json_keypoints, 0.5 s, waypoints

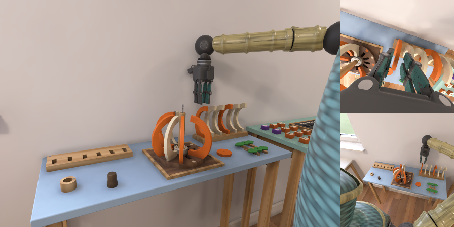R 764 -343 190, -1 0 -100, -15 -99 1, 28. Camera 106 321 348, 78 -58 -24, -59 -81 3
{"arm": {"points": [765.9, -342.4, 310.4, 767.9, -319.2, 190.3, 760.8, -366.3, 190.6]}}

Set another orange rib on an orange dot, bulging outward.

{"arm": {"points": [768.9, -342.9, 261.1, 771.7, -319.9, 140.9, 764.3, -366.9, 141.2]}}
